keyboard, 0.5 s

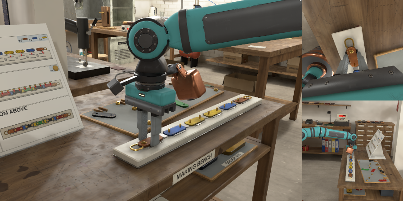R 2 298 622, 0 100 0, -73 0 68, 27. Camera 333, 1 32 95, 100 -2 0

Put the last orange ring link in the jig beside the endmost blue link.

> r10 z13
